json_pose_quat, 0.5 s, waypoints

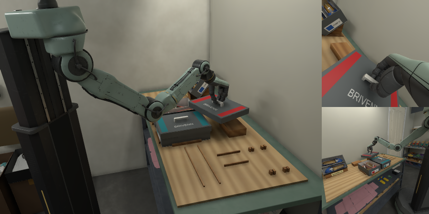R 445 657 185, 3 3 -100, 57 82 4, 9, tips 20 41 148, 30 69 150, 9 69 150, -13 52 67. Base. Camera 732 -659 767, -40 82 -41, 91 41 -7
{"arm": {"position": [0.445, 0.657, 0.185], "rotation": [0.010, 0.299, 0.954, 0.019], "gripper": 0.009, "thumb": [0.020, 0.041, 0.148], "index": [0.030, 0.069, 0.150], "middle": [0.009, 0.069, 0.150], "ring": [-0.013, 0.052, 0.067]}, "base": [0.000, 0.000, 0.000]}

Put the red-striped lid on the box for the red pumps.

{"arm": {"position": [0.304, 0.677, 0.184], "rotation": [0.001, 0.019, 1.000, 0.018], "gripper": 0.000, "thumb": [0.021, 0.058, 0.142], "index": [0.030, 0.060, 0.146], "middle": [0.008, 0.061, 0.146], "ring": [-0.013, 0.051, 0.068]}}
